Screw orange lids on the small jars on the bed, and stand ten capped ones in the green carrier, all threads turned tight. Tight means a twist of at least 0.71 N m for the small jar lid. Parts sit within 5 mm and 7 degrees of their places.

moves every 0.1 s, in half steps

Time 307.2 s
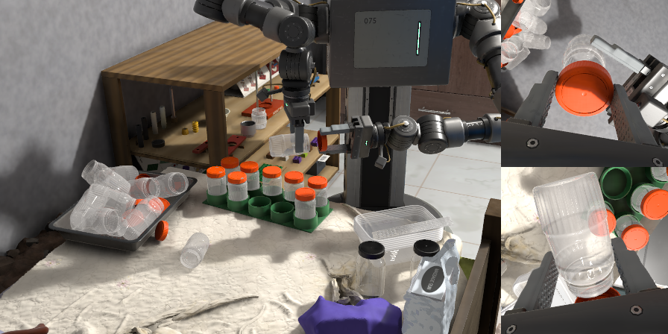C525 R524661622500600500488500599055e477571654 L538658624401500488503405468054e670657634

hold
hold
hold
R504498500
R510498502499498498500 L500500500
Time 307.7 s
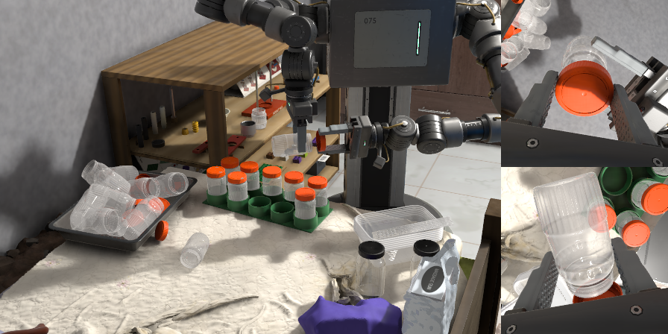C525 R525661622500600500489500599055e477571653 L537658624401500488503405468054e670657634

R518498504499496498500
R523500506501496497500
R525500505
R522500504500498500500
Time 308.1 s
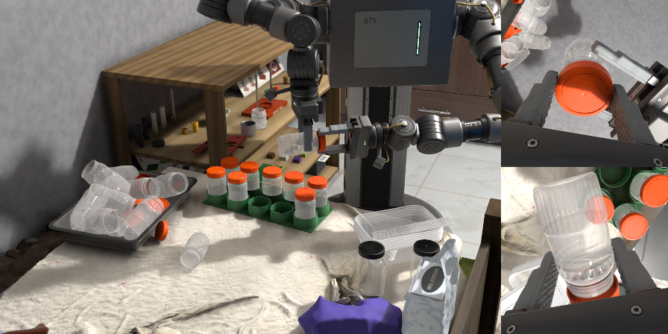C525 R530661623501600500486500599055e479571652 L537658624401500488504405468054e670657634

R517498503
R512498501 L501500502496500500500
L498498501474500498500e498488492
L496500500445500494500
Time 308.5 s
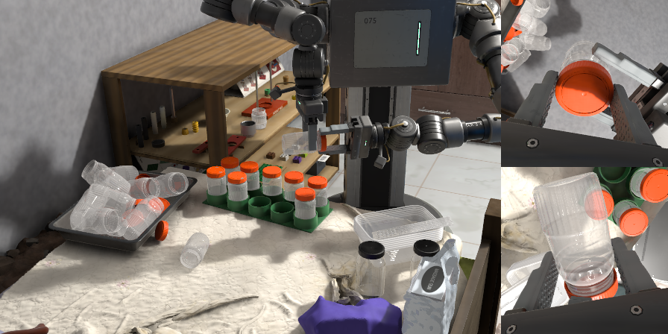C525 R532660623500600500486500599055e481570651 L538659624401500488503403474054e670656634

L496498500417500491500e494472483
L496498502398500489500
L496498502388500488500e491462478
L496500502388500488500
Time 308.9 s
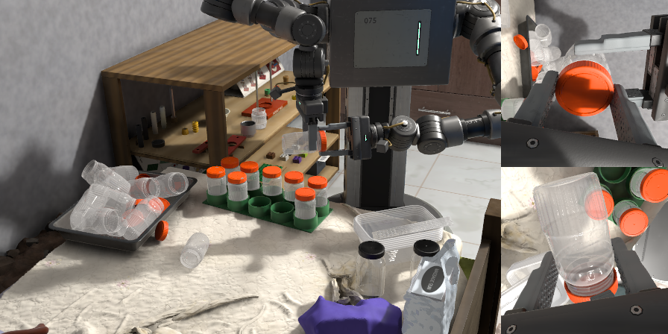C525 R532660623500600500486500599055e481570650 L538659624401500488495409540054e669650630

L496498500388502488500e487460480
L496498500385502487500
L496498502385502487500e486458480
L496500502385502487500
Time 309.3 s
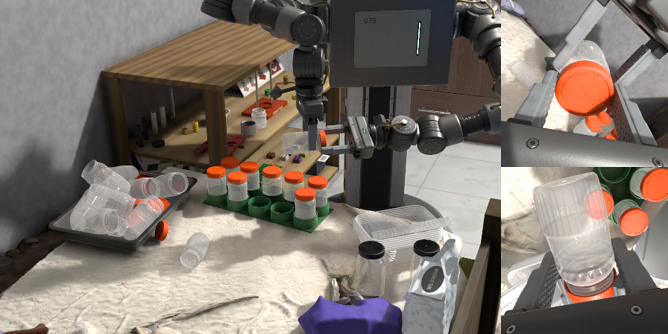C525 R532660623500600500487500599055e481570650 L538659624401500487488466593054e667643626

L496498502387502486500e483460484
L496498502385502487500e481458485
L496498502387502486500
L498500501387502486500e479458486
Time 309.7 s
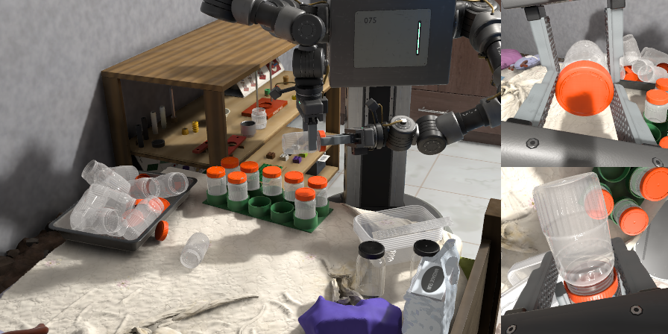C525 R532660623501600500487500599055e481570651 L538658624401500487488544589054e664636624

L498500501387504486500
L496500502390504487500
L496500502404504488500e480466492
L498500501423502490500
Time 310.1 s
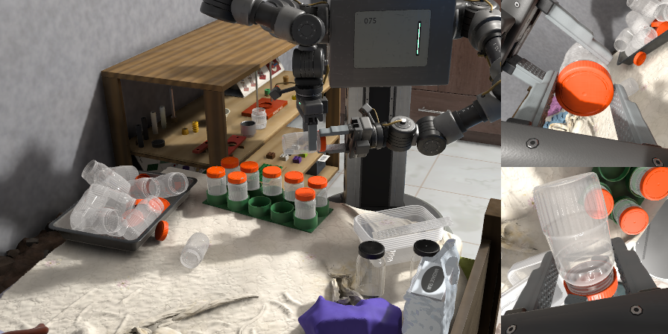C525 R532660623501600500487500599055e481571651 L538658624401499487495594534054e660629622

L498500501456502493500
hold
hold
hold
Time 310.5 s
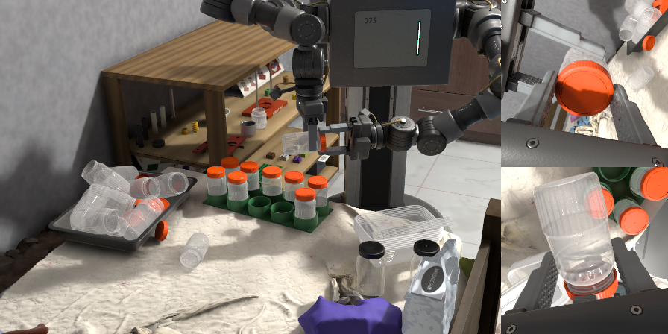C525 R532660623501600500487500599055e481571651 L538658624401500487497599516054e659627621

L498500501499502498522
hold
hold
hold
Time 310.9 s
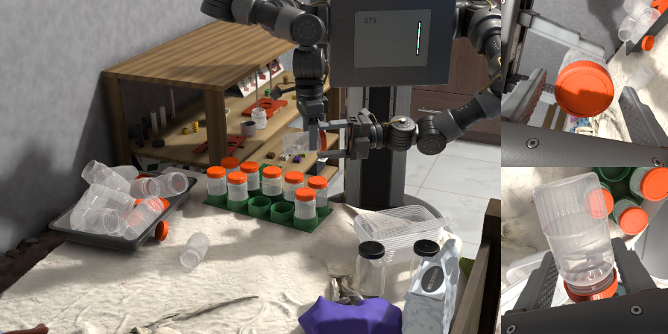C525 R532660623501600500486500599055e481570650 L537658624401500488498599516076e659627621

hold
hold
R498500501 L505500502
R496500500 L517500503
R488500499 L531500504e537512501
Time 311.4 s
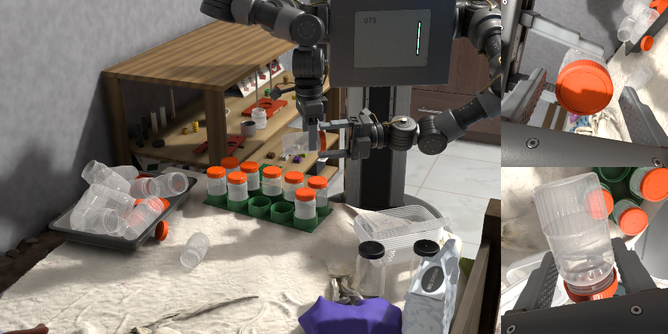C525 R532660623501600500486500599055e481571651 L539659624401500488498599516076e660627621

R484500499 L543500505e551516503
R484500499 L544500507
R486498498 L536498504
R488498499500486500500 L524500503513502503500
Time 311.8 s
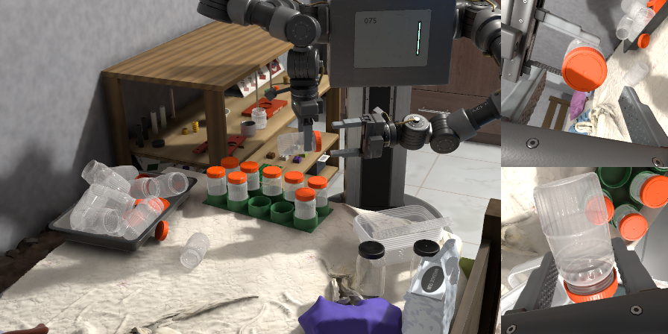C525 R529660623501600500486500599055e478571652 L547659626401500488498599516076e670629622

R493500499500462500500e498492505 L512500501537500506500
R498500501500434500500 L503500501564500508500
R502498499497412499500 L500500500586500510500e510518506
R502500499497400499500 L500498500598500513500
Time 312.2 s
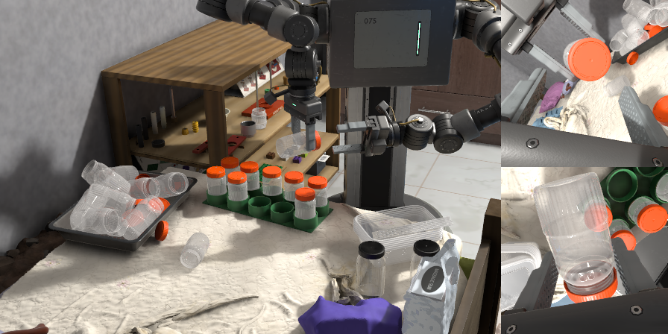C525 R528660623501600500446501584055e478570653 L549659625401500488493584554076e673632623

R500500500498396501500 L500500500605500512500e513522509
R501500502498396501500 L500500500605500512500
R501498502497394499500e504490503 L500500500605500512500e512522510
R498500501499394498500 L501500502603500513500
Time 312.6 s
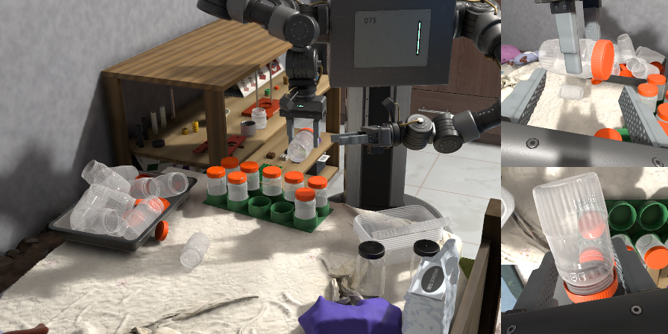C525 R528660623501600500403501524055e479569653 L549659625401500488488523597076e676637625

R500500500499394498500 L500498500603500513500e509522509
R500500500498394501500 L500500500606500513500
R500498500498392501500e505488502 L500500500606500513500e510524511
R500498500498392501500 L500500500605500512500
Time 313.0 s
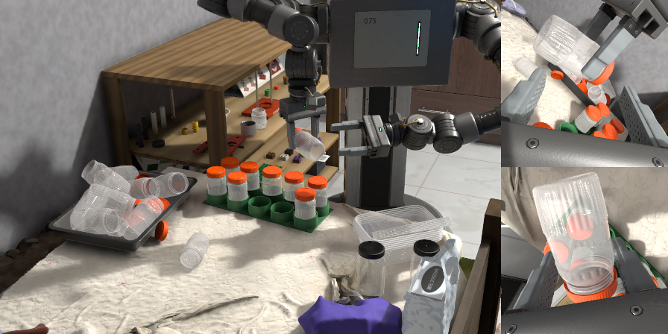C525 R528660623501600500414501450055e480567653 L548659626401500488490449586076e678643627

R500500500499394498500 L500498500603500513500
R500500500499394498500e504492503 L500500500605500512500e509524513
R500500500499394498500 L500500500605500512500
R501498502497404499500 L502498499596500512500e505518511
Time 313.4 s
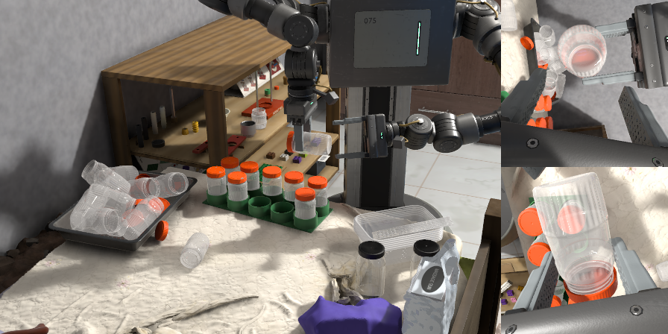C525 R528660623502600500473501404055e480565654 L548658625401500488496404528076e680648630

R501500502498420501500 L503500501580500511500
R500500500498444501500 L500500500553500507500
L500500500524500503500
R500500500500494500500 L500500500
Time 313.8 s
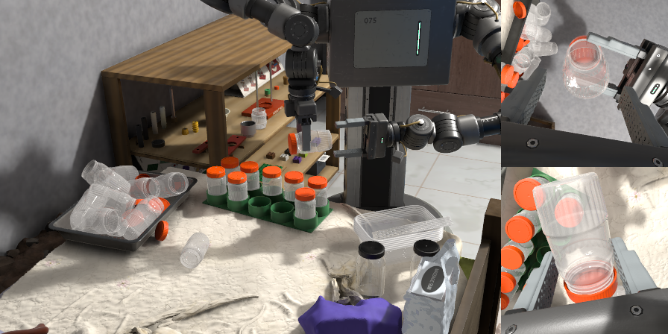C525 R528660623501600500514500401055e480565654 L549659626401500488501401488076e680651632

L500498500500500500500
hold
hold
R505500502 L494500501
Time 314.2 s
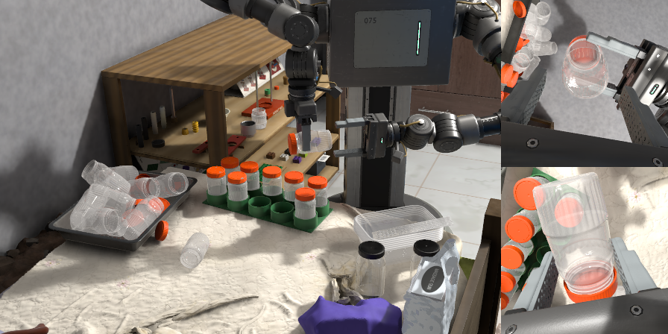C525 R528660623501600500514500401055e481565654 L549658626401500488501401487076e680651632

R512498501 L487500500
R521498503501500502500 L476500497
R530498505 L466500495e467496492
R535500507499500503500 L461500495
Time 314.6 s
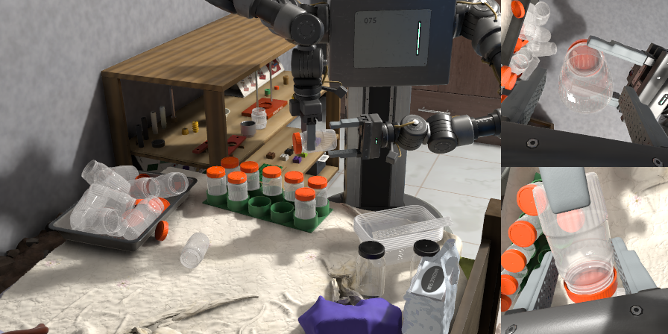C525 R532660623500600500514500401055e484564652 L544659625401500488501401488076e676651631

R534500505499502503500 L462498497
R526498502 L472500498
R518498500 L484500499500500500460
L493500499500500500460
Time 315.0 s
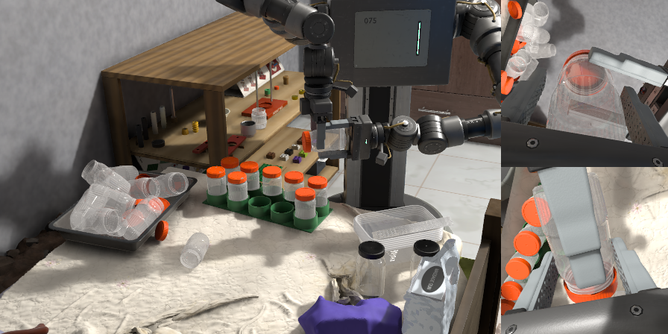C525 R538660624499600500513500401055e489564649 L538659624401500488501401488076e670651631

R503500501 L496498500500500500460
L498500501500500500460
L500500500500500500460
L500500500500500500490
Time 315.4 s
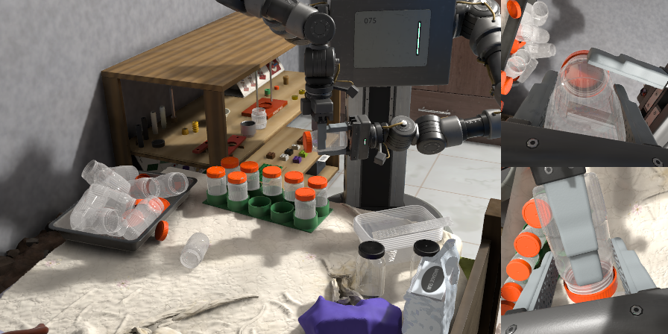C525 R538660624499600500513500401055e489564649 L537658624401500488502401487054e669651631

L500500500500500500490
L500500500500500500490
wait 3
R500498500500500500517
hold
hold
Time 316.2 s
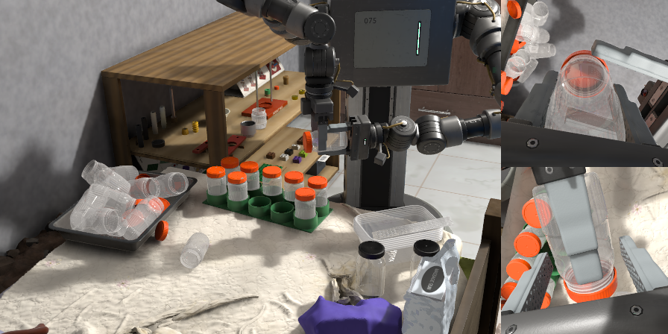C525 R538660624499600500513500401072e489564649 L537659624401500488501401487054e669651631

hold
R496494500
R488486499e497486511
R479474497
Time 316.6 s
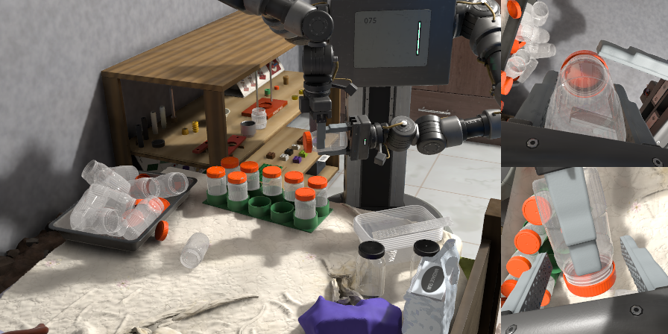C525 R536658624499600500513500401072e488562650 L537658624401500488502401487054e669651631

R467464497500498496500
R462464497501496488500 L500500500
R462472497503496479500
R469486496503494471500
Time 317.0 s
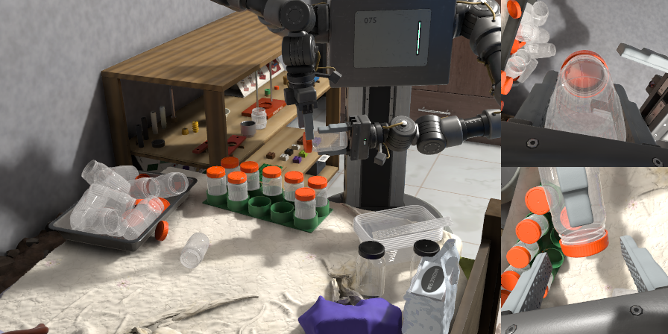C525 R530652623507600501515500401072e478561658 L537658624401500488502401487054e669651631

R478498496503492467500
R484506499501492463500
R486508498501492462500
R484508499502492461500
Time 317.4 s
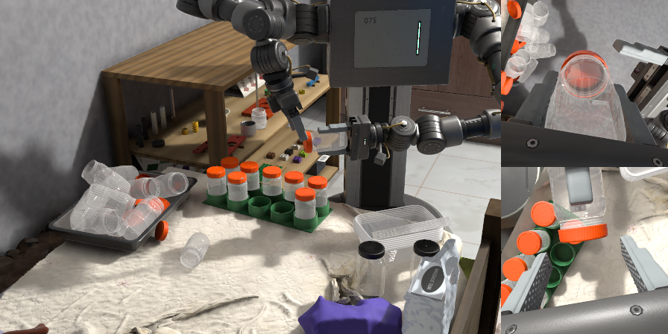C525 R525653623536593504521496402072e464571667 L537658624401500488501401487054e669651631

R484506499501492459500
R485506497500492460500
R485504497498492461500
R483504497500492460500
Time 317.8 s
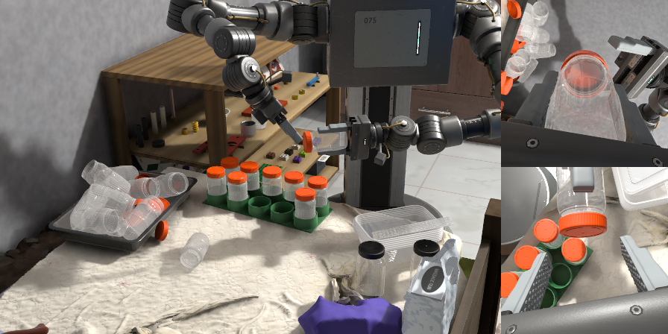C525 R522654622561579507525490404072e455582675 L537658624401500488501401487054e669651631

R484504499500494460500
R484504499498494461500
R483504497498494461500
R486504498498494461504
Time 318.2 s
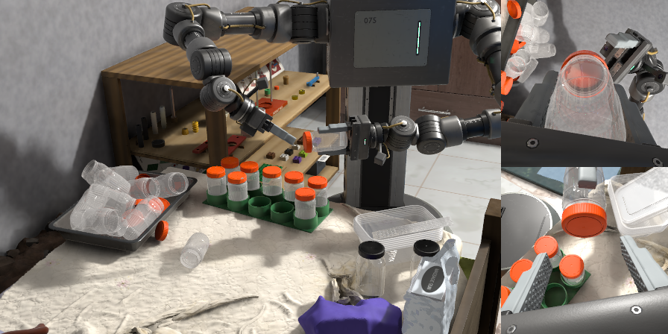C525 R519654622578561509525483405072e450591679 L537658624401500488501401487054e669651631

R493504499498496461500
R500506500496496462500
R509508500495496460500
R516510501497498459500
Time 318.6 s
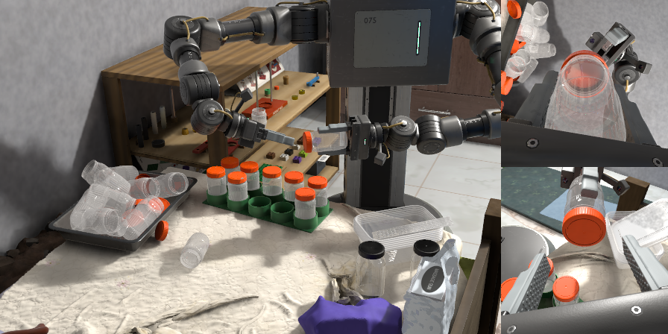C525 R518656622592537511522473406076e449601680 L537658624401500488501401487054e669651631

R518510504497498459500
R518510504496500462500
R517508503495500464500
R514508502498500470500
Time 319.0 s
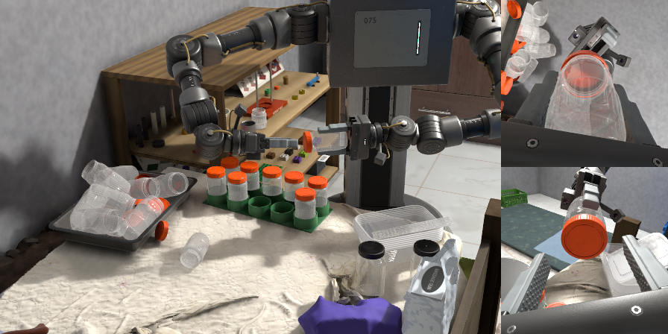C525 R522658622599508512514465407076e449615681 L537658624401500488501401487054e669651631

R510506502498500479500
R505504502498500487500
R503500501499500494500
hold
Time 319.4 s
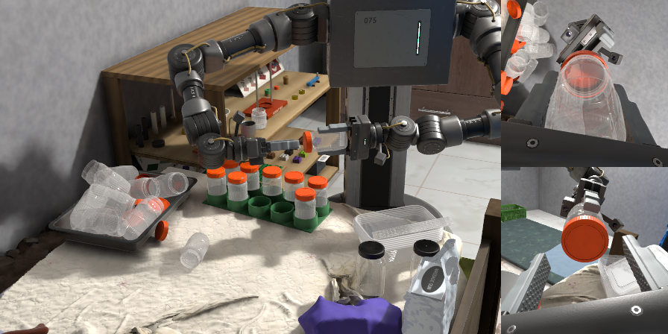C525 R523659622599500512511463408076e450622682 L537658624401500488502401487054e669651631

hold
R510500502
R519500502
R531498504
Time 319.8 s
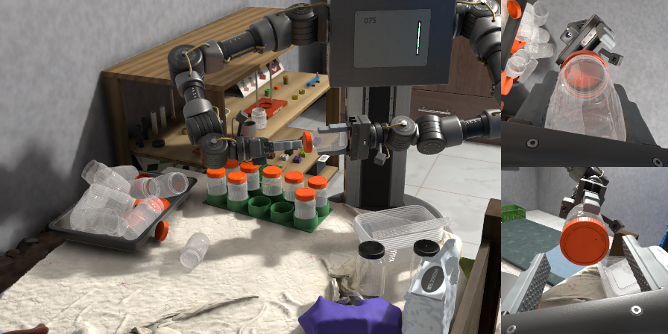C525 R526659623599500512511464408076e450622681 L537659624401500488502401487054e669651631

R539498505
R534498505
R524498503
R512498501
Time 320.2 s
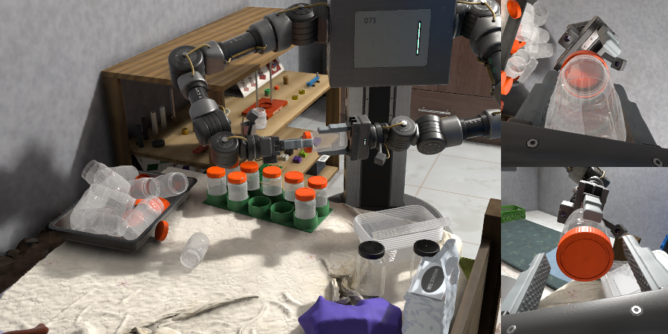C525 R532658624599500512511464408076e450623681 L537659624401500488502401487054e669651631

hold
R500500500
R500500500500500500460
R500500500500500500460
R500500500500500500460
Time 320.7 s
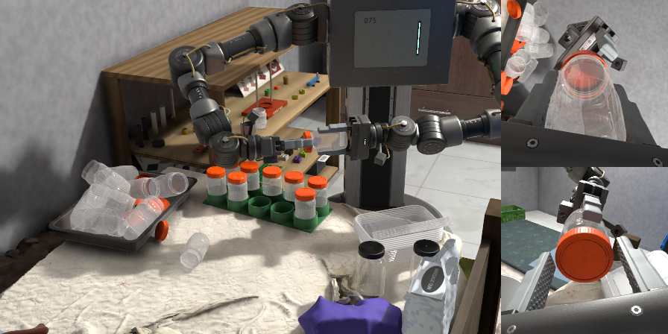C525 R532658623599500512511464407065e450623680 L537658624401500488502401487054e669651631

R500500500500500500460
R500500500500500500490
R500500500500500500490
R500500500514500502490 L500500500486500498500
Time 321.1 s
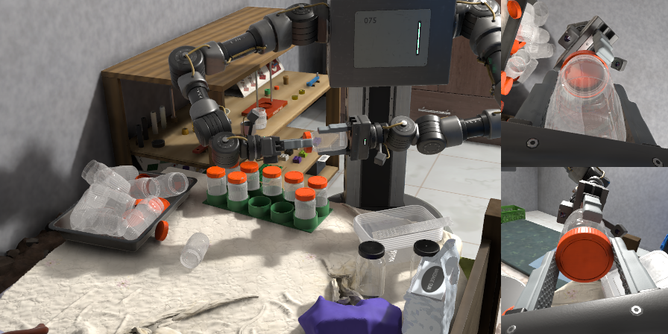C525 R532658623599500512511464407055e450623680 L537659624401500488501401488054e669651631

R501500502540500504500 L500500500460500496500
R501500502572500508500 L500500500428500492500e495474485
R500498500595500510500 L500498500405500490500
R500498500607500513500 L500498500393500487500e490462480
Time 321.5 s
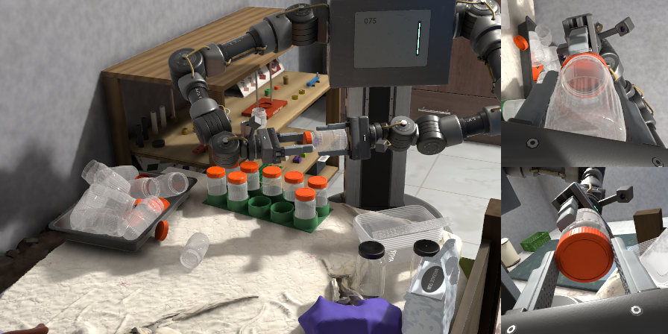C525 R532658623599500512512519402054e450625681 L537658624401500488495409542054e668647628

R500500500612500512500 L500500500388500488500
R500500500615500513500e502510504 L500500500385500487500e487460484
R500500500615500513500 L500500500385500487500
R500500500615500513500 L500500500385500487500e483458484
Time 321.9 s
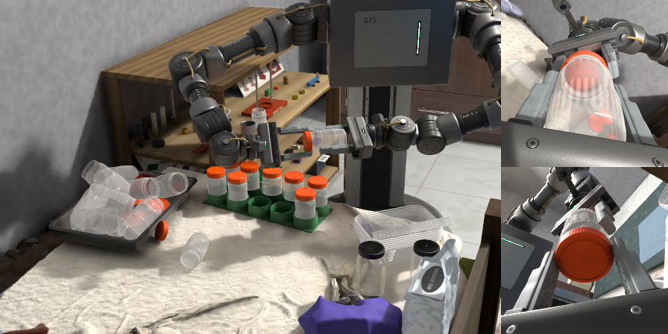C525 R532658624599500512506585447054e451627682 L537658624401500488489469594054e666639625

R502500499614500512500 L502500499385500487500
R500498500612500512500 L502498499387500486500e482462487
R500500500613500514500 L500500500385500487500e481464489
R500500500613500514500 L501500502388500488500e478466491
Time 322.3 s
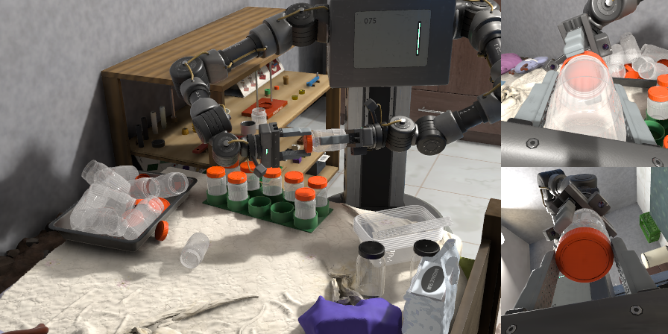C525 R533658623599500512497597525054e452631682 L537659624401500488490549587054e662632622

R500500500615500513500 L500500500388500488500
R500500500615500513500 L501500502385500487500e491482496
R500500500614500512500 L501500502385500487500e495494498
R500498500603500513500 L503500501395500488500e500500500
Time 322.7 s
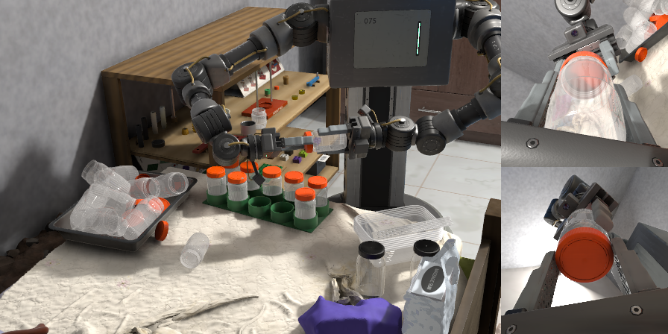C525 R533659624599500512489547588054e453635682 L537659624401500488498597524054e659627621

R499498498581500510500 L500498500417500491500
R500500500562500507500 L501500502438500493500
R500500500547500505500 L501500502453500495500e503506501
R498500501533500503500 L501500502467500497500
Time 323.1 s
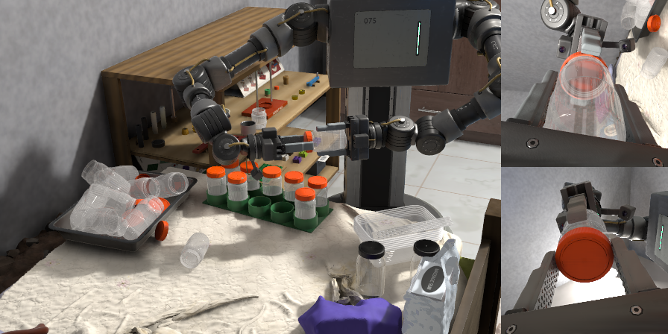C525 R533658624599500512488509599055e454637682 L537658624401500488502599485055e659627621

R500500500
L501500502
hold
hold
R500500500510500502500 L501500502490500498500
